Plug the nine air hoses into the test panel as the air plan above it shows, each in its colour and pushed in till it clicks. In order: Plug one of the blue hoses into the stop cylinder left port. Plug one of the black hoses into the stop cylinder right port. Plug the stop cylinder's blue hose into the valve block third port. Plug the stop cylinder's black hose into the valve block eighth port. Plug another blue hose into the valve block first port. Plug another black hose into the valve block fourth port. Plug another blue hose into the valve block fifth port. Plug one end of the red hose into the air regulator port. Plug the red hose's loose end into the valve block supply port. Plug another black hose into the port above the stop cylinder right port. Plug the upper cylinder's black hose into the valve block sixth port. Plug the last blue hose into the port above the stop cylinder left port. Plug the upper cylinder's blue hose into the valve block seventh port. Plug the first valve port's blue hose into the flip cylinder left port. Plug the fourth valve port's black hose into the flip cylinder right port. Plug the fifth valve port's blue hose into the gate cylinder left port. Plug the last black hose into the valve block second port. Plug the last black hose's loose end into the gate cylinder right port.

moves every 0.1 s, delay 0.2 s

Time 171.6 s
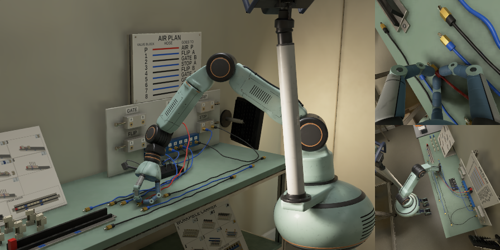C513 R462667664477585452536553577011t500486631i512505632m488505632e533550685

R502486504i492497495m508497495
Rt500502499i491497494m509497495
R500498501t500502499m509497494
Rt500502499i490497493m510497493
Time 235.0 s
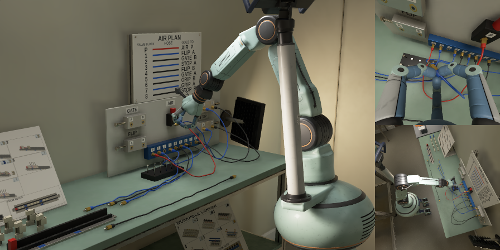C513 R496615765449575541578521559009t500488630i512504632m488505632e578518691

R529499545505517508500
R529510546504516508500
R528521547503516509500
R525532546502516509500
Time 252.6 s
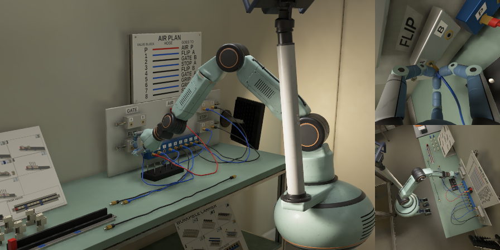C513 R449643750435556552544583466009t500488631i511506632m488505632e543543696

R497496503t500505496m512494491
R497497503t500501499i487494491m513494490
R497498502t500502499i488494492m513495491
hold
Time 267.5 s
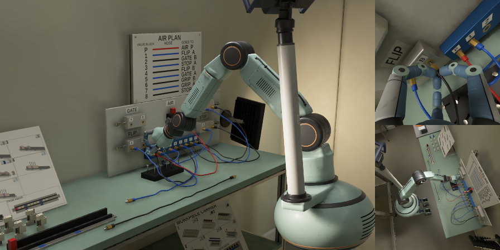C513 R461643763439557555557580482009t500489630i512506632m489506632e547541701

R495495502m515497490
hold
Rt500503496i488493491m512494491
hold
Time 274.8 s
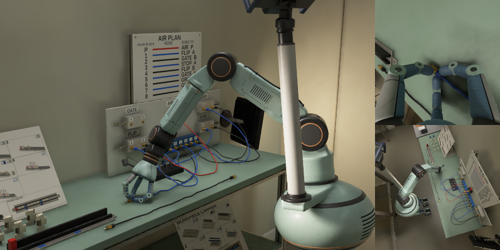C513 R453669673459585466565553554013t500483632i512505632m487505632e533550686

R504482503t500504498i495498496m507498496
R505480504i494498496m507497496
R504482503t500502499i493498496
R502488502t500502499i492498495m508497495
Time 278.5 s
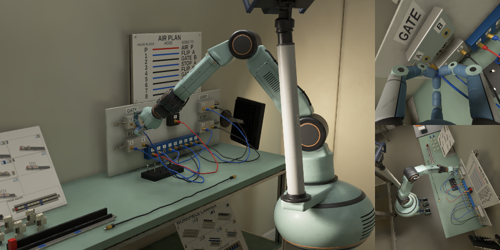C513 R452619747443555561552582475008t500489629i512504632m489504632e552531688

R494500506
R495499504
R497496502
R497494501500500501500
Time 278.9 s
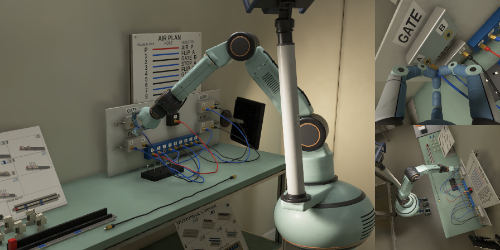C513 R450619749443555561552582475008t500489629i512504632m489504632e551532689

R497494501i487495490m514495489
R497494502
R497494502
R497496502
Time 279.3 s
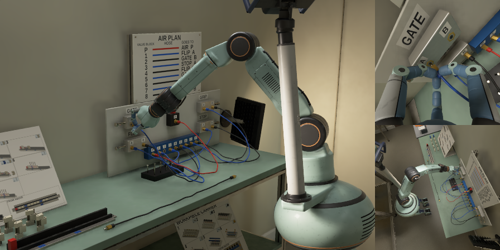C513 R449618750443555561552582475007t500490629i512505632m489504632e551532689

Rt500501499i487495491m513495490
hold
Rm513496491
Rt500503499i484494489m516495489
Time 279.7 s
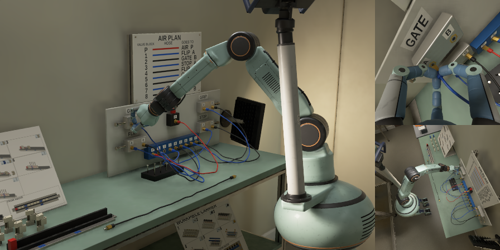C513 R449617750443555561552582474007t500490629i512505632m489504632e551532689

R497498502t500508495i480491483m521492482
R495498504i479491482
R492499506m521491481
R490500508i478490481
R489500509t500505497i479490482m522490481
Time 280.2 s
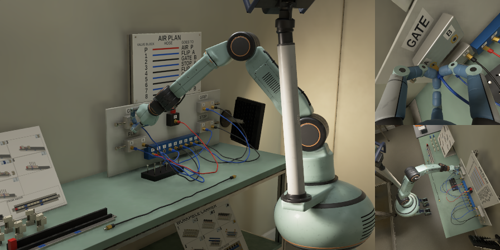C513 R448616750443555561552582475007t500491628i512505632m489505632e551532689

R488499510t500507496i479490483m520489483
R489500509
R491500507
R496501503
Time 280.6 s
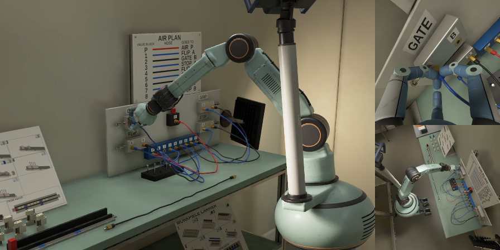C513 R446616752443555561551582475006t500493627i512506632m489506632e549534690

R501501499
R502501498
R501500499
hold
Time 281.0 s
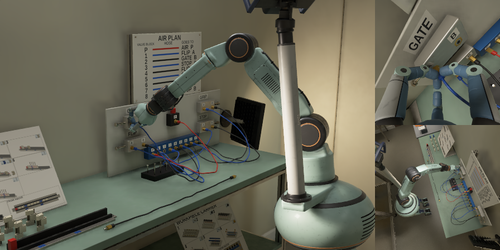C513 R446616752443554561551582475006t500493628i512506632m489505632e550533690

hold
Rt500504498i488495492m511495492
Rt500501500i499500500m501500500
Rt500498500i502501500m498501500
Rt500495500i503502500m496502500
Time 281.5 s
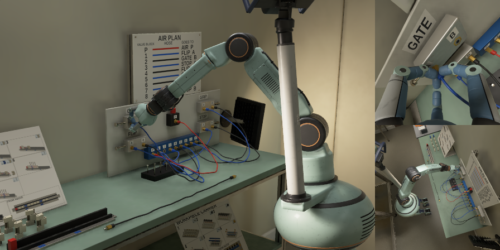C513 R447616752443555561551582475006t500492628i512505633m489504633e550533690

Rt500491501i505504499m494505499
Rt500491503i504505500
Rt500491504i502503500
Rt500495503m499502500
Rt500495504m500501501
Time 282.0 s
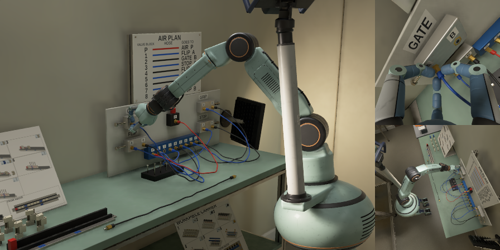C513 R447616751443555561551582475019t500484629i517508632m484508632e550533690

hold
R502498498498502501500
R505493494495505503500t500496503
R515488490492510506500t500499501
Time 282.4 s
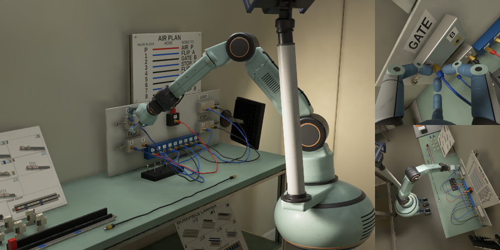C513 R447616751443554561551582475023t500481631i517509633m483510633e550533690

R529484485489515508500t500502499
R541487484487517508500
R551495488487518506500
R555503492487519504500
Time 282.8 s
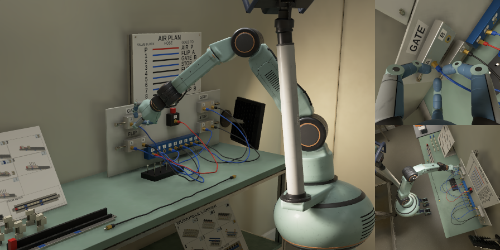C513 R454611747447557563539582459025t500479634i517509633m483510633e556528686

R556510493487520503500
R556516492488521502500
R554520492489521500500
R553522493489521500500
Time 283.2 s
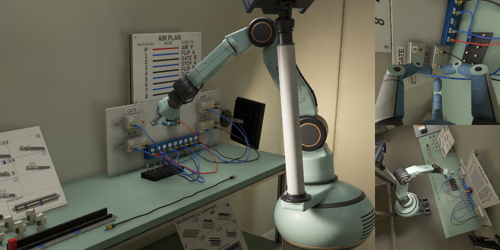C513 R477612742459565564518575436024t500480633i517509633m483510633e569519682

R552524493489522499500
R551526493490523498500
R550527493491524498500
R550530494491524497500
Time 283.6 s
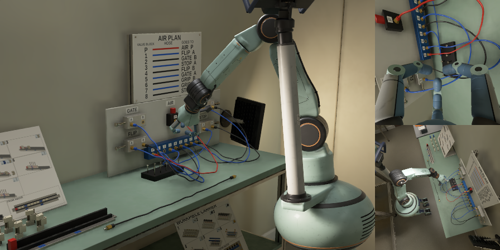C513 R500621739477574563495563423024t500480633i517509633m483510633e575516681

R549532494492525496500
R545534494493526495500
R544538494493527493500
R539539496494525492500
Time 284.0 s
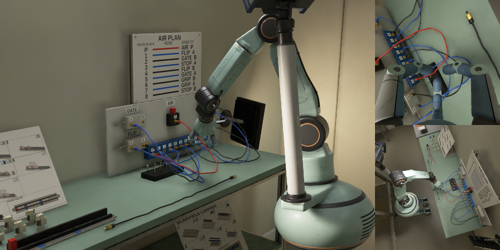C513 R522634736501582557469554422024t500480633i517509633m483510633e575517682

R534538499495524492500
R527532502496520494500
R515521504498513496500
R507512503499507497500
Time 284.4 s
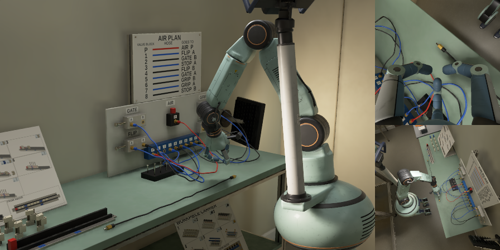C513 R540650734529585544446552434024t500480633i517509633m483510633e564523689

R502505502
hold
hold
R504509503500498500500
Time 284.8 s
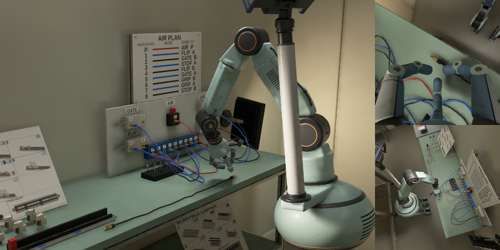C513 R545657735538585537440553440024t500480633i517509633m483510633e559528693

R509518507500496500500
R511525510500495500500
R510526510500496501500
R508520507500497500500
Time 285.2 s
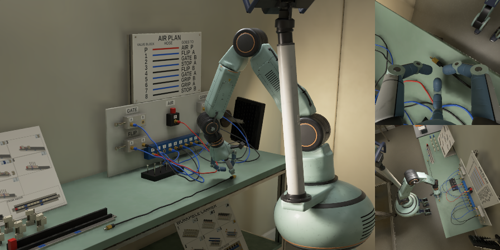C513 R546661736537585538442553438024t500480633i517509633m483510633e557530695

R504512504t500505500i496498500m505497500
R501507501
Rt500505500i496499501
R501505501500500500500t500499500i496499501m505499501
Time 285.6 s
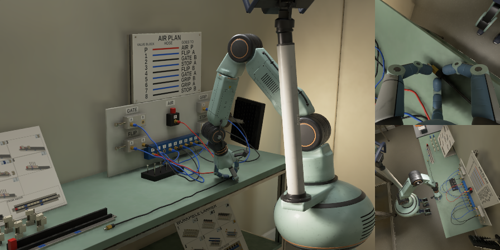C513 R549669740535585540445553436021t500481633i517508632m484508632e553535700

R501506501i495499500m503500500
R501506500t500499500i495499500m500502500
Ri497501500
R501501501t500503498i495500497m506500497
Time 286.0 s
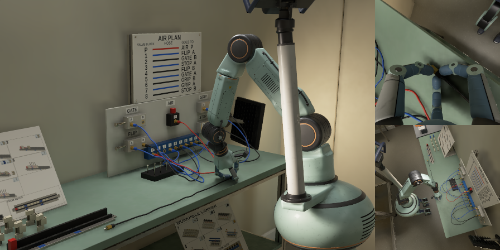C513 R549669740534585540444553436014t500482632i513505632m487505633e553535700

R500495500
R498487498t500503499m507499497
R496481496t500502500i495499497m507498497
R496481495i494499496m507498496
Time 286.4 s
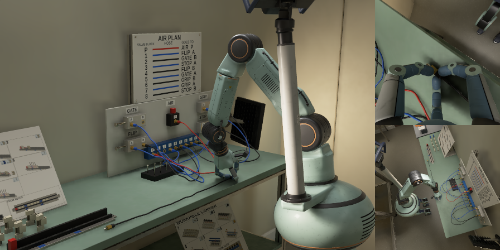C513 R550669740535585540444553436012t500484631i511504632m487505632e554534700

R497484496t500502499i493498495m508498495
R498490498t500502499i492498495m509497495
Rt500503498i491497494m509497494
Rm510497494
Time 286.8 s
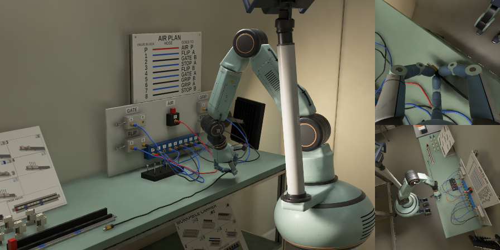C513 R548661738535585540444553436011t500485631i511504632m488505632e558529696

Ri490497493m511496493
Ri489497492m512496492
R500499500t500502500i488497492
R500491501499498504500i487496491m513496491
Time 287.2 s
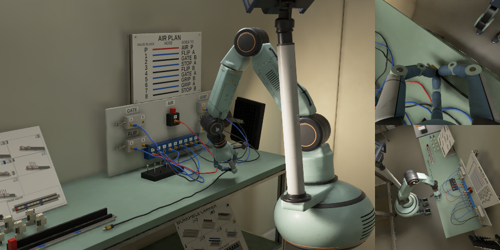C513 R548660738535585540444553436009t500487629i512504632m488504632e559529695

R499481502497495508500t500503499i486496490m514495490
R495470505497490513500
R488463510498487518500t500503499
R481461515499484519500t500503499i487496491m513495491
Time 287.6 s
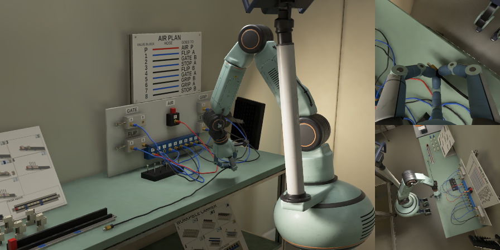C513 R547656738528587540444549433009t500488629i512504632m489504632e564525693

R477464519501482518500
R471469523504481516500
R467475525505480515500
R463483527506479513500
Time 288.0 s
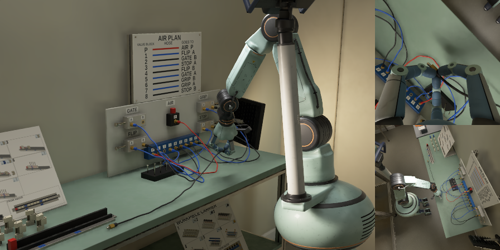C513 R539641744495591541450534420008t500488629i512504632m489504632e583515685

R462489529508479511500
R464494527508481509500
R470498523507484508500
R472500521508485507500
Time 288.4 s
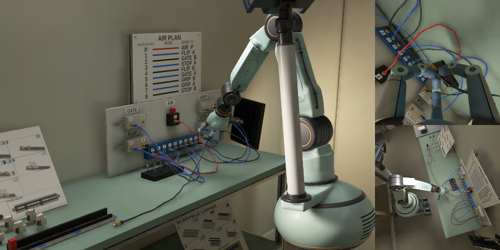C513 R523633755466584543470534411008t500488629i512504632m489504632e584515687

R470505524510484507500
R465511527511482507500
R464521528512481508500
R465530526513481508500
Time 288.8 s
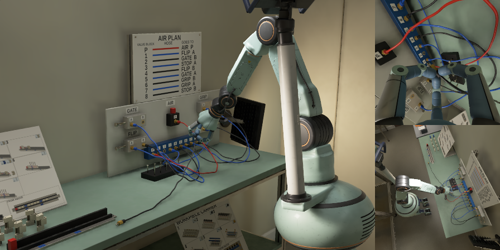C513 R509632765447574542489542410008t500488629i512504632m489504632e578520696

R468536524514482507500
R471540522513484507500
R476541518510488506500
R482537514507493504500
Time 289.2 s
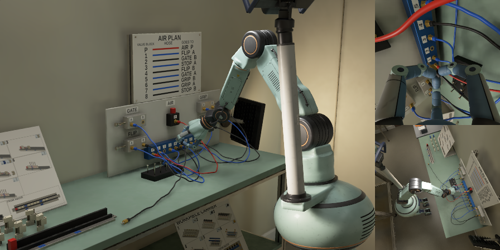C513 R494643777429560537508559419008t500488629i512504632m489504632e567534713

R487526510505496503500
R491514507504498502500t500505498i486495490m514495490
R495506504502499501500
hold
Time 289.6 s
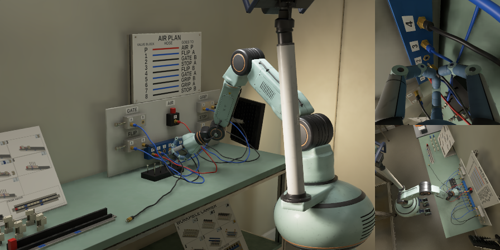C513 R485656783421551534514569428008t500488629i512504632m489504632e559550725

hold
hold
hold
hold
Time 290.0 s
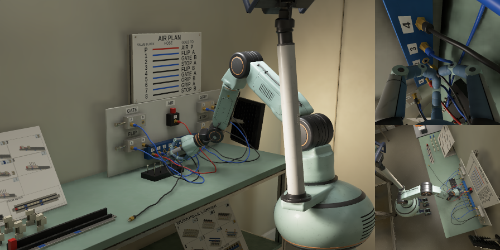C513 R484657784420550534514570430008t500489629i512504632m489504633e558552726

R499502500
hold
hold
hold
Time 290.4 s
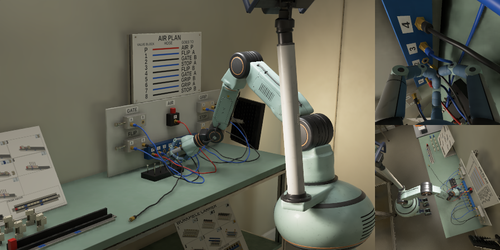C513 R483658784420550534514570430008t500489629i512504632m489504633e558552726

hold
hold
hold
hold
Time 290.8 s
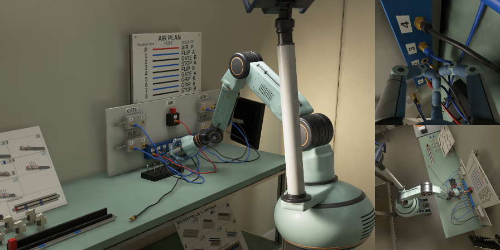C513 R483658784420550534514570430008t500489629i512504632m489504633e558552726

hold
hold
hold
R499499502501498501500
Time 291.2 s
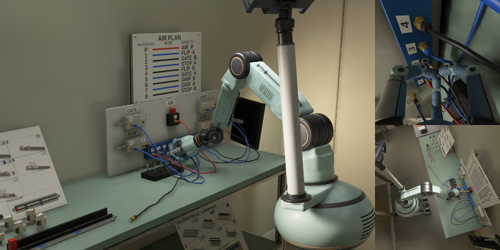C513 R483658784420550534514570430008t500489629i512504632m489504633e558552726

R497499503502497501500
R497499503502498501500
R497499502502498500500
R496500503
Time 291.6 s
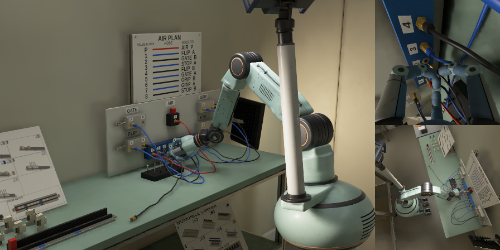C513 R483658785419549533515571431008t500489629i512504632m489504633e558553727

R495500504
R495499505
R496497505
R497496505
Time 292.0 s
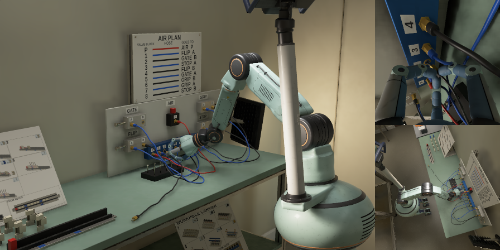C513 R482658786419549532516572433008t500489629i512504632m489504633e558554728

R498495505
R498494506
R498495506
Ri485493490m515493489
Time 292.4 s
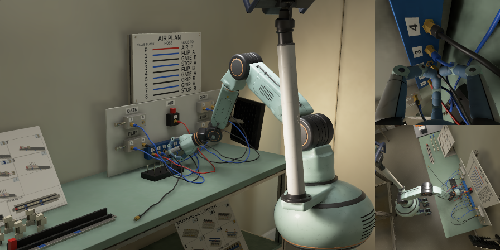C513 R481656787419549532516572432007t500490629i511505632m489505633e558554728

Rm515494490
R498498503
hold
R498498503500500501500
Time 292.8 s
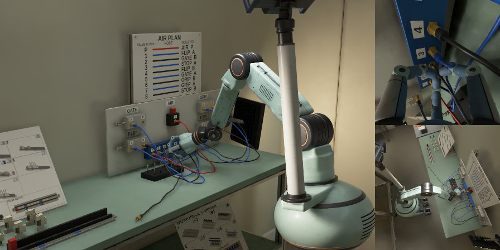C513 R481656788419549532516572432007t500491629i511505632m488504633e558553728

Rt500503498
hold
hold
hold
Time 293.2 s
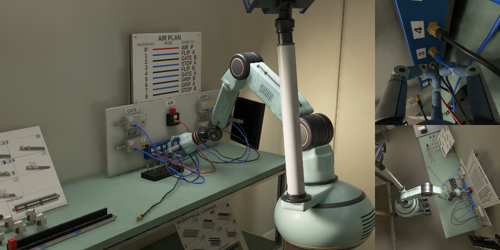C513 R481655788419548532516572432007t500491629i511505632m488504633e559553728

hold
hold
hold
hold
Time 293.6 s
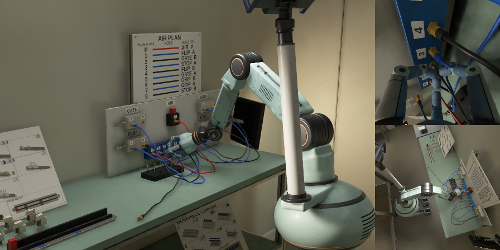C513 R481655788419548532516572432007t500491629i511505632m488504633e559553728

hold
hold
hold
R499497504t500508495i480490484m521491483
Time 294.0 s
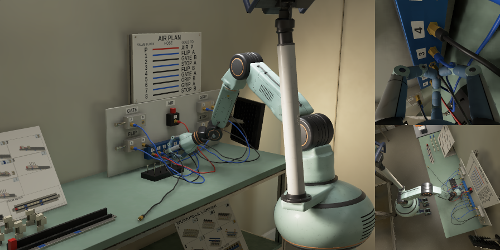C513 R481655788419548532516572432007t500491629i511505632m488504633e559553728

R499497505t500510493i478488481m523489480
R498497505i477488481m524489480
R496498506t500510493i477488480m524488479
R493498508i476488480
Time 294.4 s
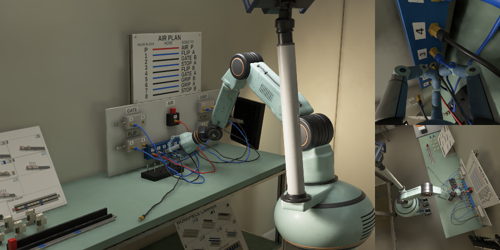C513 R481655788419548532516572432006t500492629i511505632m488504633e559553728

R491499509m525488479
R489499511
R487498513
R489499511
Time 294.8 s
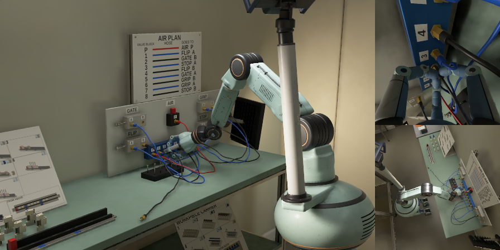C513 R480655789419549532516572432006t500493629i511506633m488505633e558554728

R491498510
R496499505
R501499501
R501499501
